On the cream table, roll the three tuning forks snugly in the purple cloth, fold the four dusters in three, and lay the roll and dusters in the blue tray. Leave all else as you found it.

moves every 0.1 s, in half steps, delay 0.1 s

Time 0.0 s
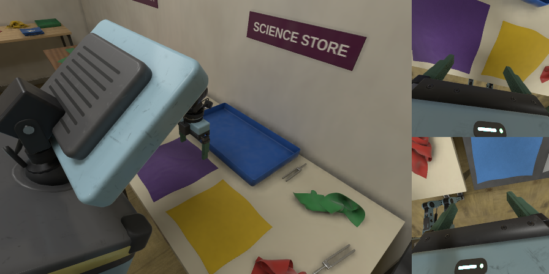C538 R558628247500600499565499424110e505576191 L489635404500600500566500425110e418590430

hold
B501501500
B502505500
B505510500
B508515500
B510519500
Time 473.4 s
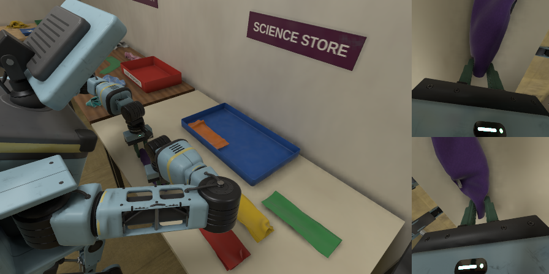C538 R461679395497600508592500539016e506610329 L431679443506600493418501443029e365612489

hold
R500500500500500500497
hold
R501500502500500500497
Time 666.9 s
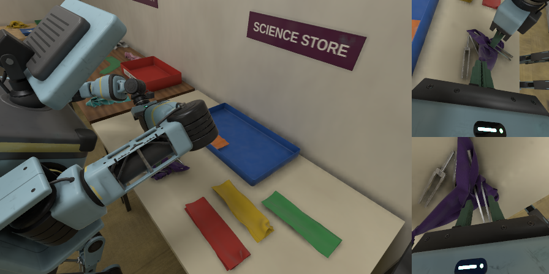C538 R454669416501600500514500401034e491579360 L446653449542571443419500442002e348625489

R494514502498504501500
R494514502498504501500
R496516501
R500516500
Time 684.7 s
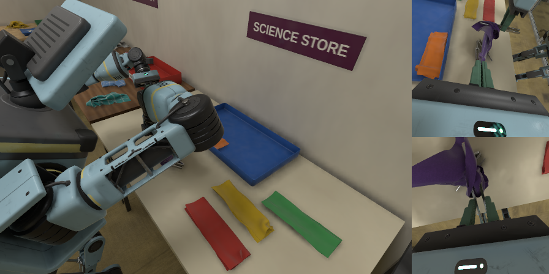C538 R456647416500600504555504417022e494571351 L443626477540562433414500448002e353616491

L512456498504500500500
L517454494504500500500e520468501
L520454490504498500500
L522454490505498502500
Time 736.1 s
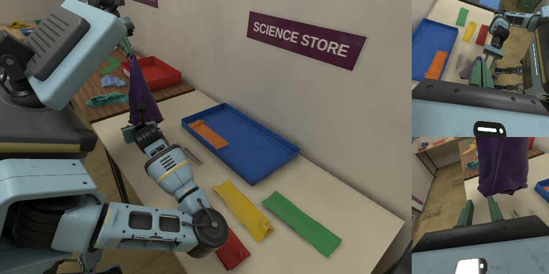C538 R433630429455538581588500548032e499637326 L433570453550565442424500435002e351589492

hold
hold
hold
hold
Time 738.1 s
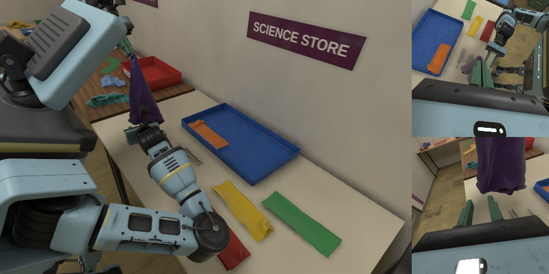C538 R435631428454537581587500550032e500636322 L433571454551572452433498426002e351585491

R516506496 L500504506509480514500
R516508496500498500500 L500504506512480515500
R513508495500498500500 L500502504510480515500
R516508496503496501500 L501502504510478515500
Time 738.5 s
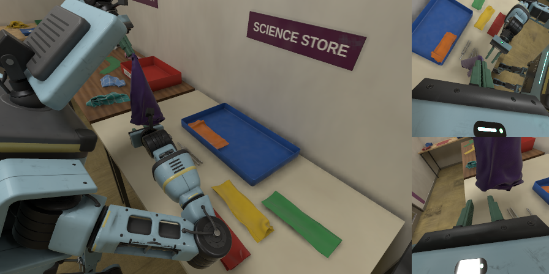C538 R438633427452536580586500551032e500635318 L433571455549580465445497417002e352580490

R516508496 L500504506510478515500
R514506497 L500504504512478515500
R514506497500498500500 L500504504509478514500
R512506498501496502500 L499502503509480514500
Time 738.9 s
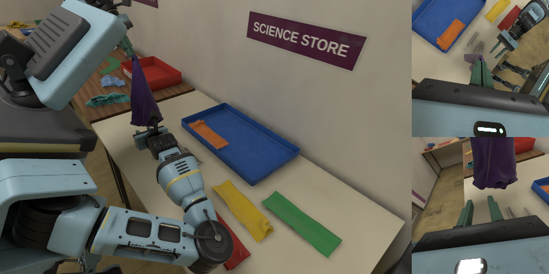C538 R442635426450535579584500554032e501634315 L433572457544588481462499408002e354575488

R511504500 L500504504508480514500
R511504500 L499502503505480513500e505474490
R511502500502498499500 L499502503501478513500
R511502500 L496502501501476513500
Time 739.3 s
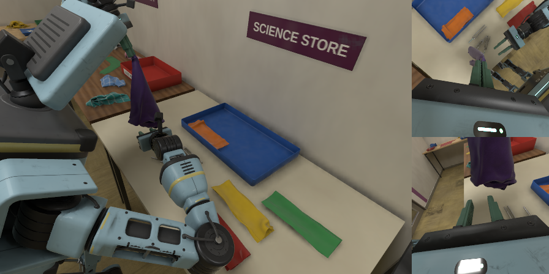C538 R444635426449534579584500555032e501634314 L433573457538592488474498403002e356570486

R511504500 L499504503499474513500
R511504500501498502500 L499502503499474513500
R509504501 L499502503499474513500
R509502501 L497504503499474513500
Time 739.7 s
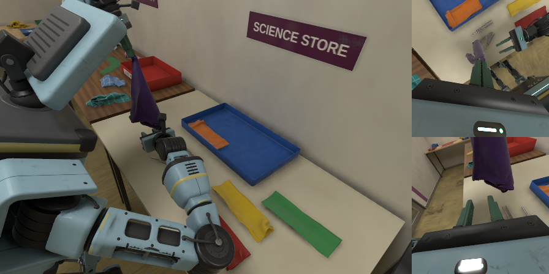C538 R446636426447533578583500556032e501633313 L432573458530595494494496400002e359567484

R511502502500498500500 L497504503499474513500
R511504502 L499502503499474513500
R509504501503498501500 L500502500499474513500
R509504501 L498502501499474513500e505474485
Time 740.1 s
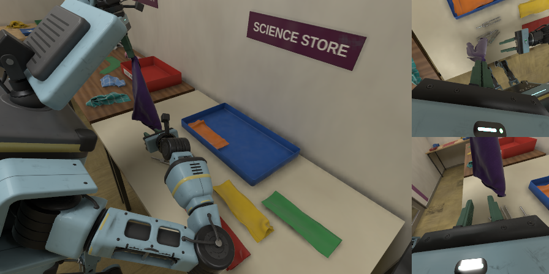C538 R448637426446532578582500557032e501634312 L432574458521598498514495401002e362564482

R509502501e501496497 L497502503499474513500e498468484
R509502501500498500500e502494499 L497502503501476513500
R507502502 L499502503500478511500
R507502502 L501504502498478511500
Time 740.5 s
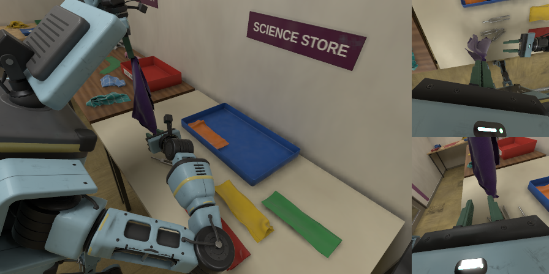C538 R450637426445532577582500558032e501633311 L431574458512599501531497405002e362559479

R507502502 L498502501498478511500
R507502502 L498502501500480511500
R505502502501498502500 L498500501499484509500
R504500500 L498500501498486507500e503488492
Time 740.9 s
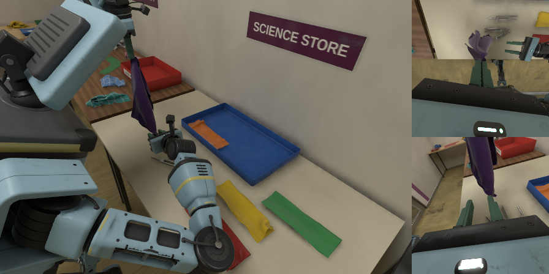C538 R451637427445531577581500558032e501634311 L431575459504600501545499411002e365558477

R504500500 L501502502500488504500
R503500501 L501502502500490504500
hold
L500500500
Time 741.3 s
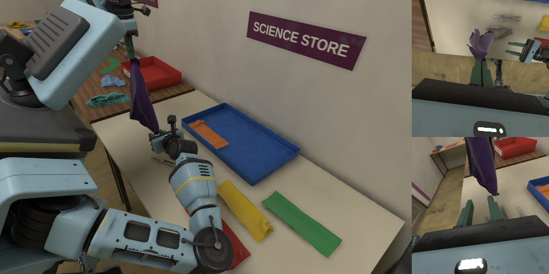C538 R452638427444531577581500559032e501634311 L431575459500600500551500414002e366557476

hold
hold
hold
hold
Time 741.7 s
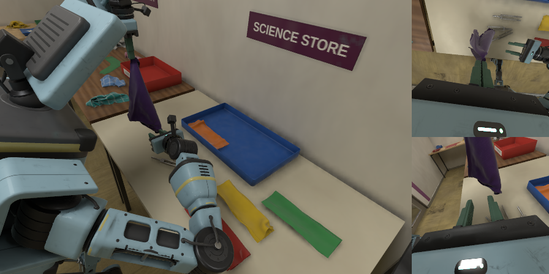C538 R452638427444531577581500559032e501634311 L431575459500600500551500414002e366557476

hold
hold
hold
hold
hold
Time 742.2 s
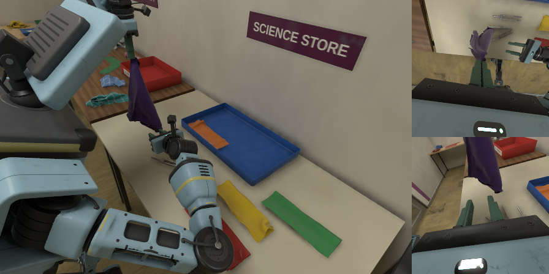C538 R452638427444531577581500559032e501634311 L431575459500600500551500414002e366557476

hold
hold
hold
hold
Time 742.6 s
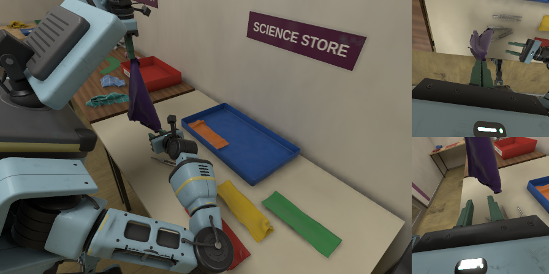C538 R452638427444531577581500559032e501634311 L431575459500600500551500414002e366557476

hold
hold
hold
hold
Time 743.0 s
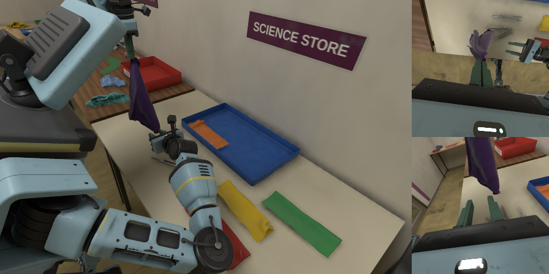C538 R452638427444531577581500559032e501634311 L431575459500600500551500414002e366557476

hold
hold
hold
hold
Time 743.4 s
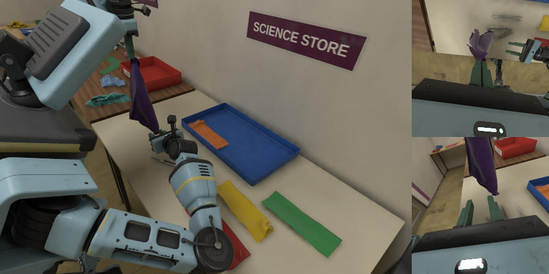C538 R452638427444531577581500559032e501634311 L431575459500600500551500414002e366557476

hold
hold
hold
hold
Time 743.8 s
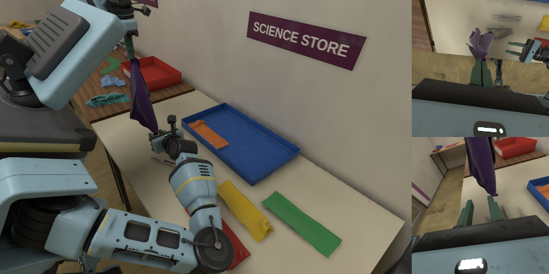C538 R452638427444531577581500559032e501634311 L431575459500600500551500414002e366557476

hold
hold
hold
hold
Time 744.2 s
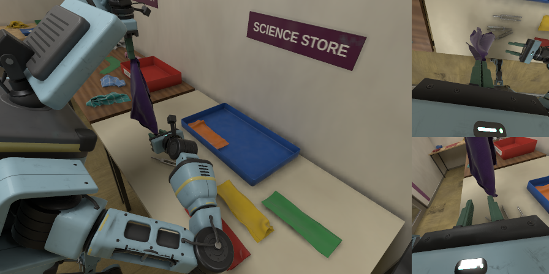C538 R452638427444531577581500559032e501634311 L431575459500600500551500414002e366557476

hold
hold
L500500500500506500500e495496498
L498500501500512500500e495494498
L498498501500516500500
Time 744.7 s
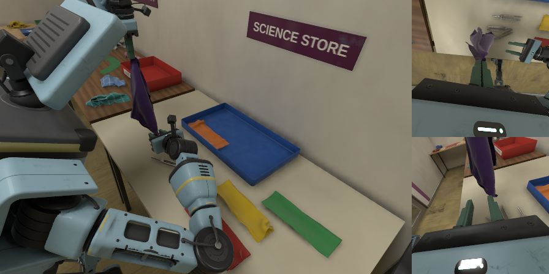C538 R452638427444531577581500559032e501634311 L431575459500600500548500412002e365556476

L498500501500520500500
L499502503500522500500e498500501
L499500503500524500500
L498498501500526500500
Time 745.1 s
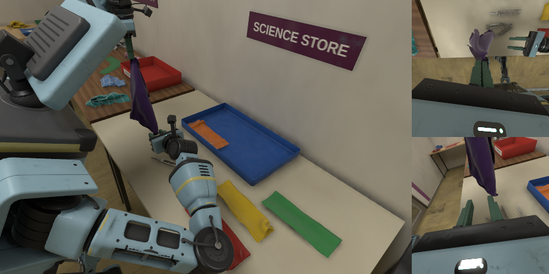C538 R452638427444531577581500559032e501634311 L431575459500600500534500406002e365556476

L498500501500526500500e497498499
L499500503500528500500
L499500503502530499500e497496499
L499500503501530502500
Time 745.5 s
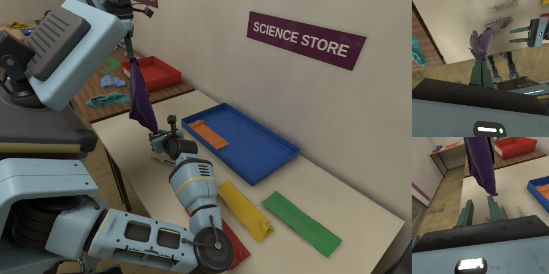C538 R452637427444531577581500559032e501634311 L430575460501600500512500401002e364556476

L498500501501532502500e496498500
L498502501500532500500
L499500503500532500500
L499500503500532500500e498500501
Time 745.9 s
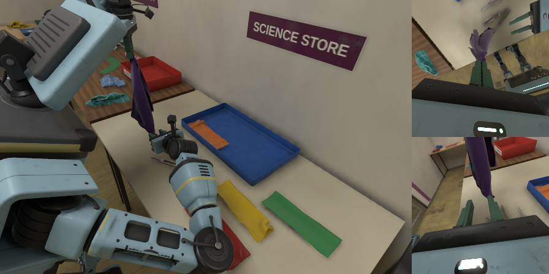C538 R452638427444531577581500559032e501634311 L430575460500600500488500401002e364557477

L498500501500532500500
L496498501500532500500e496496500
L499500503500532500500
L499500503500530500500e497498499
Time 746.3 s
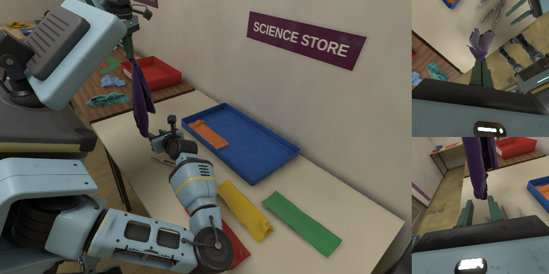C538 R452638427444531577581500559032e501634311 L430575460500600500467500405002e364556477

L499502503500530500500
L498500501500528500500e497498499
L498498501500528500500
L498498501500530500500e498498501
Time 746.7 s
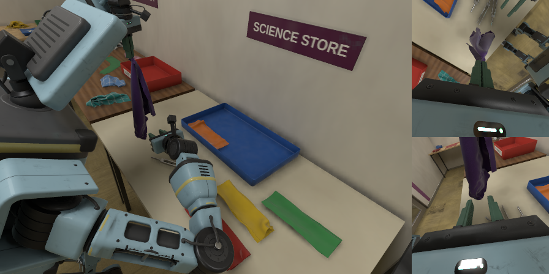C538 R452638427444531577581500559032e501634312 L429575461500600500448500415002e363556477

L499500503500530500500
L499502503500528500500e497496499
L499502503500528500500
L498498501500530500500
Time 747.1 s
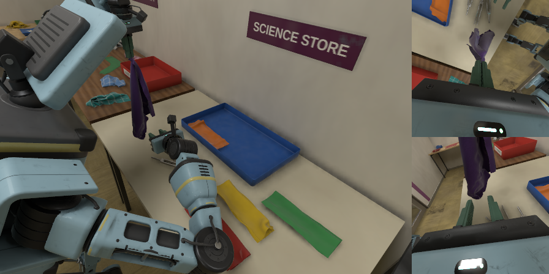C538 R452638427444531577581500559032e501634311 L429575461500600500430500428002e363556477

L498498501500530500500e498500501
L499500503500530500500
L499500503500530500500e496498500
L499500503500530500500
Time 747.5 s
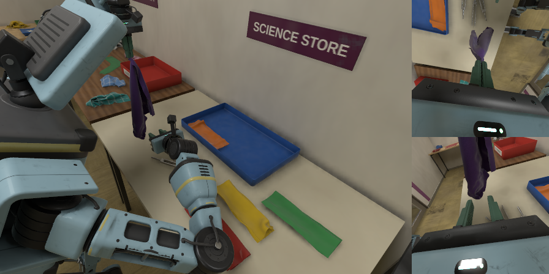C538 R452637427444531577581500559032e501634311 L429575461500600500416500446002e363556477

L498500501502530499500
L498500501500530500500e496498500
L499500503500528500500
L497500503500528500500
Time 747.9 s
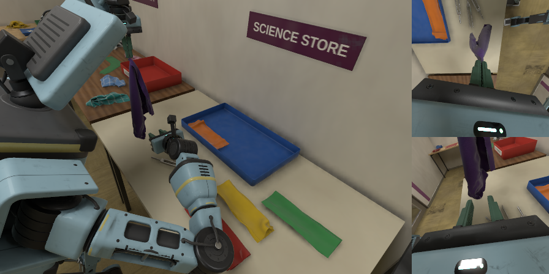C538 R452638427444531577581500559032e501634311 L428575462500600500406500466002e362556477

L496500501500530500500e496500501
L499500503500530500500
L499500503500528500500e497496499
L499500503500528500500
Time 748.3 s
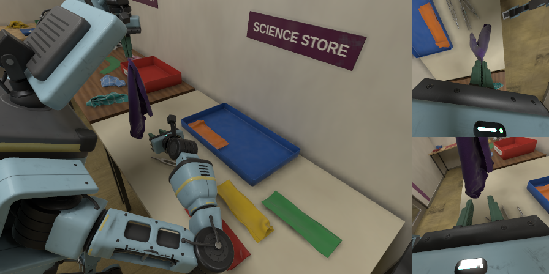C538 R452637427444531577581500559032e501634311 L428575462500600500401500487002e362556477

L498500501500528500500
L498500501500530500500e497498499
L499500503500530500500
L499498503500530500500e497498499
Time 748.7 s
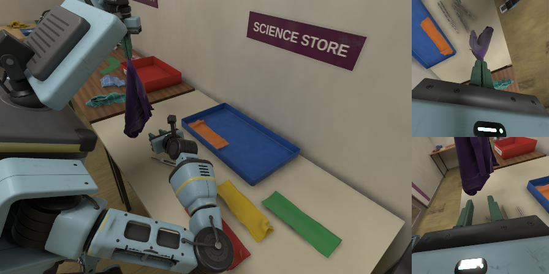C538 R452638427444531577581500559032e501634312 L428575463500600500400500509002e361556477

L498500501500532500500
L498500501500534500500e496498500
L499500503500534500500
L499500503500532500500e500498500
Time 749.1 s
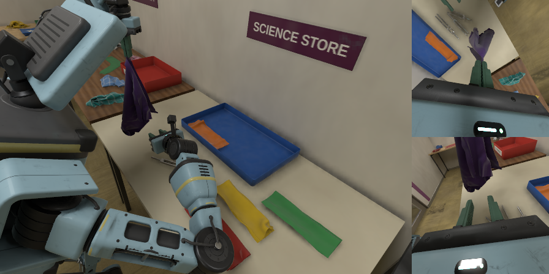C538 R452638427444531577581500559032e501634312 L427575463500600500405500532002e361556477

L499502503500532500500
L498500501500532500500e496498500
L498500501500532500500
L498498501502532499500e496498500
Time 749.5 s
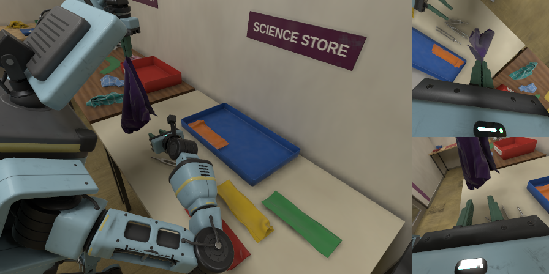C538 R452638427444531577581500559032e501634311 L427575463500600500418500557002e360556478

L499500503500530500500
L497500503500528500500e500498500
L499500503500526500500
L498500501500526500500e497496499
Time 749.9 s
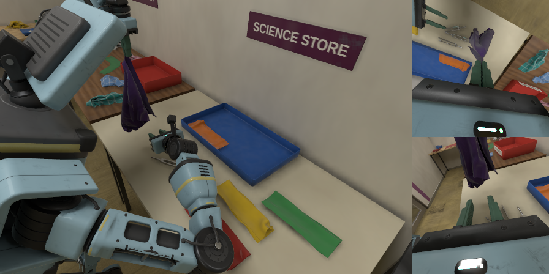C538 R452638427444531577581500559032e501634311 L427575464500600500430500571002e360556478

L498500501500524500500
L499500503500520500500
L499500503500518500500
L501500502500514500500e497498499
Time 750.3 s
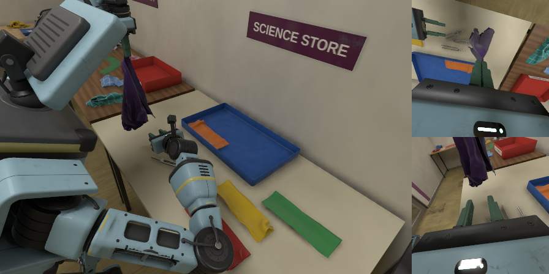C538 R452638427444531577581500559032e501634311 L426575464500600500443500582002e360557478

L500500500500512500500
hold
hold
hold
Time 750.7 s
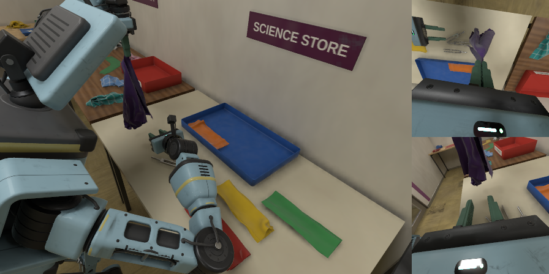C538 R452638427444531577581500559032e501634311 L426575464500600500449500586002e360556478

hold
hold
hold
hold
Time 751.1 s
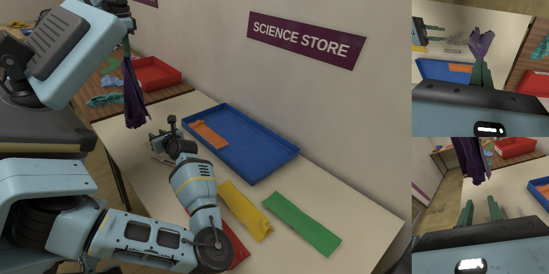C538 R452638427444531577581500559032e501634311 L426575464500600500448500586002e360556478

hold
hold
hold
hold
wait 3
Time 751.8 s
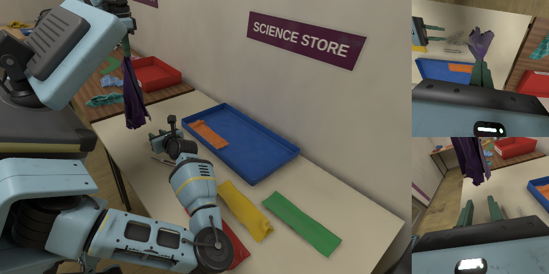C538 R452638427444531577581500559032e501634311 L426575464500600500448500586002e360556478

hold
hold
hold
hold
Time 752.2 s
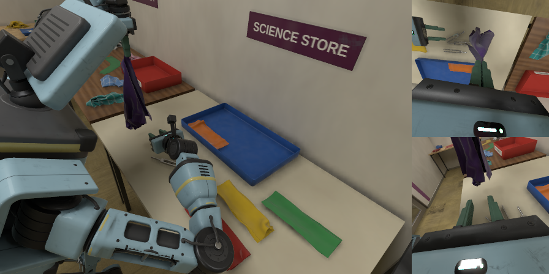C538 R452638427444531577581500559032e501634311 L426575464500600500448500586002e360556478

hold
hold
hold
hold
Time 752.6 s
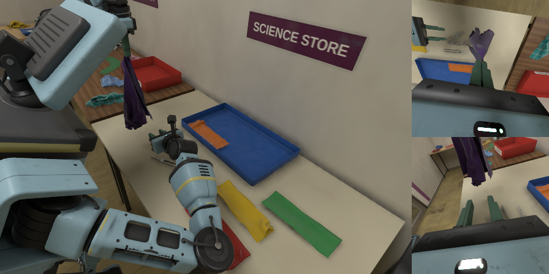C538 R452638427444531577581500559032e501634311 L426575464500600500448500586002e360556478

hold
hold
hold
hold
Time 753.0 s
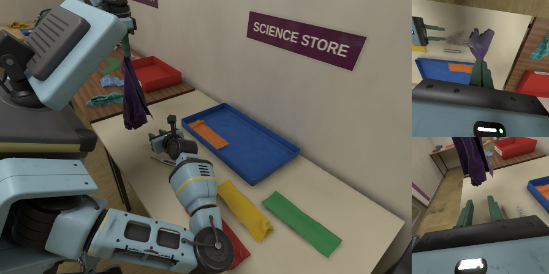C538 R452638427444531577581500559032e501634311 L426575464500600500448500586002e360556478

hold
hold
hold
hold
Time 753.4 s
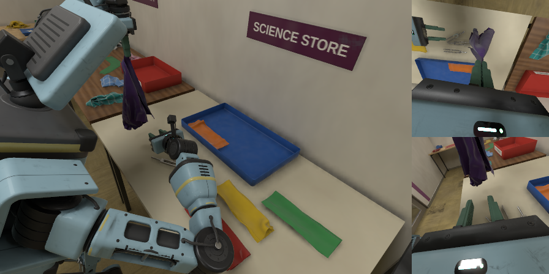C538 R452638427444531577581500559032e501634311 L426575464500600500448500586002e360556478

hold
hold
hold
hold
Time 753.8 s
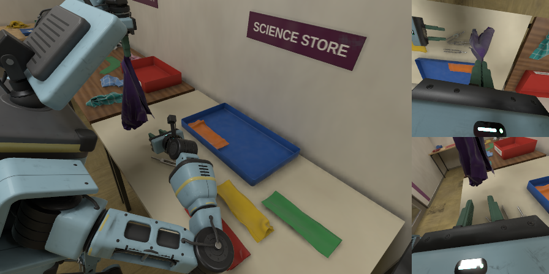C538 R452638427444531577581500559032e501634311 L426575464500600500448500586002e360556478

hold
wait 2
R497498514502502499500
R494498530502504499503
R490498542500504500500
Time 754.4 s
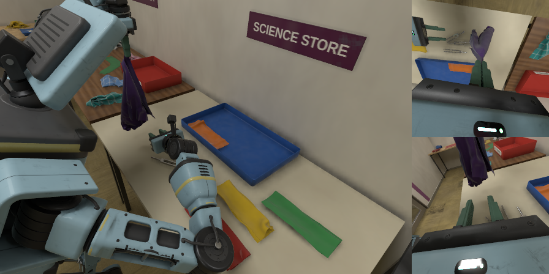C538 R451637429445530578582500558032e501635314 L426575464500600500448500586002e360556478

R489498549500506500500
R487496556500508500500
R486494559500508500500
R486496559500506500500
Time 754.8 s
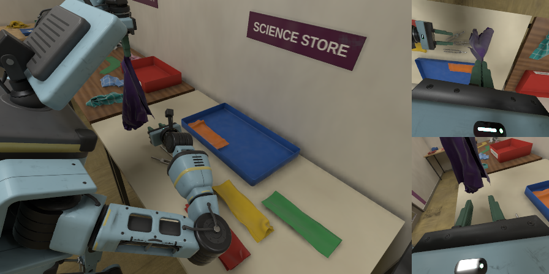C538 R449637440449530580584500554035e500635326 L426575464500600500448500586002e360556478

R487498556499506498503e491494555
R490498553499508498500e491494550
R490496547500506500500
R491498538500504500500
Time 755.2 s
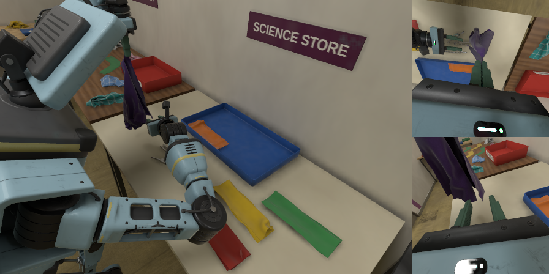C538 R447636452453531582587499550038e497634337 L426575464500600500448500586002e360556478

R494498528500504500500
R498500516
hold
hold
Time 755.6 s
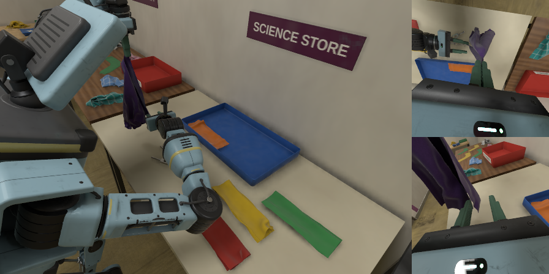C538 R445636457454531583588500548038e496635341 L426575464500600500448500586002e360556478

hold
hold
hold
hold
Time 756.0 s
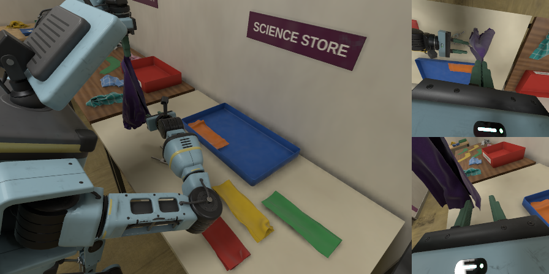C538 R445636457454531583588499548038e496635341 L426575464500600500448500586002e360556478

hold
hold
hold
hold
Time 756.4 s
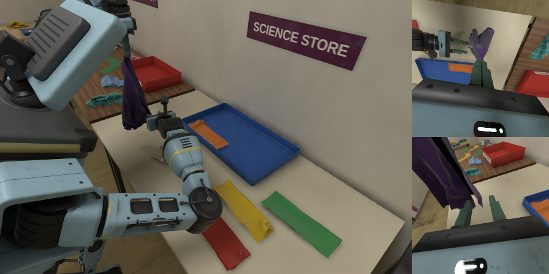C538 R445636457454531583588499548038e496635341 L426575464500600500448500586002e360556478

hold
hold
hold
hold
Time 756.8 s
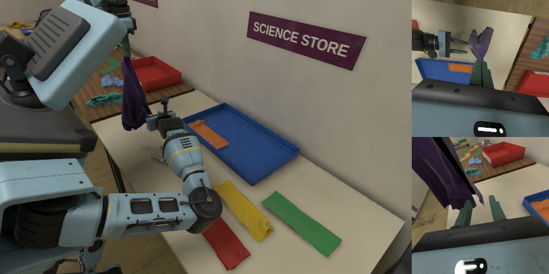C538 R445636457454531583588499548038e496635341 L426575464500600500448500586002e360556478

hold
hold
R498504505
R496508512
R491512516
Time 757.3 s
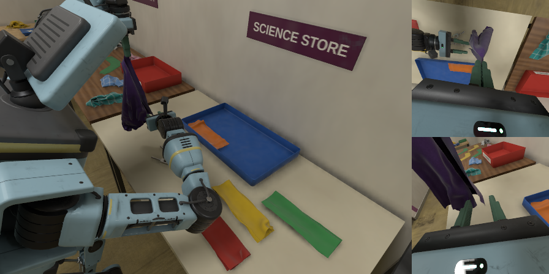C538 R445637459454531583588499548038e495635342 L426575464500600500448500586002e360556478

R489510517500500500497
R489510517
R492508518
R489506517
